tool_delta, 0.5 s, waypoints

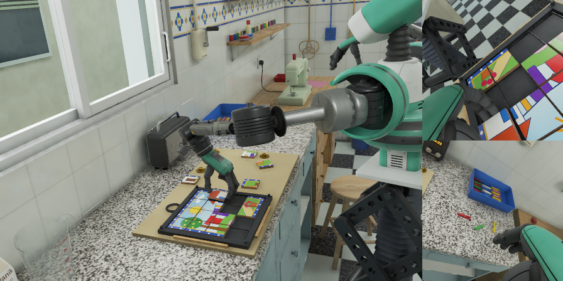R 506 306 1484, 0 100 0, -73 0 68, 96, tips 15 -12 123, 21 106 124, 4 106 125, -13 107 122, -28 104 102. L -21 595 1085, -9 100 4, -92 -10 38, 51, tips 14 -14 124, 24 -80 125, 6 -80 125, -10 -42 58, -22 -41 52. Base. Camera 638, -3 36 93, 100 8 0

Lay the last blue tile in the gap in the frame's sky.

R500500500500501500500 L500499507500500499485t501494500i500502500m500502500r500501500l501501500 B500500500
